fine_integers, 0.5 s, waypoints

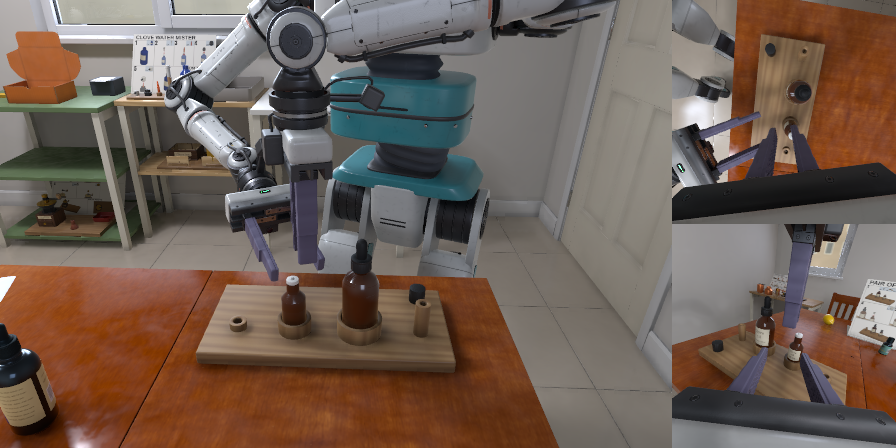R 465 -21 82, 63 73 -27, 76 -65 0, 60. L 503 16 140, 0 0 -100, 79 62 0, 26. Base. Camera 974 274 446, -81 -37 -45, -41 91 0
46508,-2109,8185,-19671,-9001,-14997,6008,50326,1594,14006,13740,28219,52,2604,0,0,0

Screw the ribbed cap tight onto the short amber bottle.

46501,-2097,8193,-19679,-9003,-15001,6008,41641,8684,13532,3239,31244,37,4378,-13,1,2
